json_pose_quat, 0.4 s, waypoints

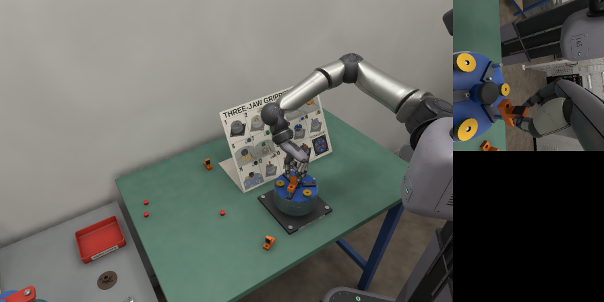R 403 -62 1019, 7 39 -92, -97 23 2, 5, tips 13 27 104, 13 52 105, 6 38 53, -8 36 46. Base. Camera 373 659 1721, 24 -73 -64, -96 -27 -5
{"arm": {"position": [0.403, -0.062, 1.019], "rotation": [0.152, -0.605, 0.770, 0.135], "gripper": 0.005, "thumb": [0.013, 0.027, 0.104], "index": [0.013, 0.052, 0.105], "middle": [0.006, 0.038, 0.053], "ring": [-0.008, 0.036, 0.046]}, "base": [0.000, 0.000, 0.000]}

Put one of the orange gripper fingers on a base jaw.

{"arm": {"position": [0.403, -0.062, 1.013], "rotation": [0.151, -0.605, 0.770, 0.137], "gripper": 0.000, "thumb": [0.015, 0.042, 0.099], "index": [0.015, 0.038, 0.100], "middle": [0.006, 0.038, 0.052]}}
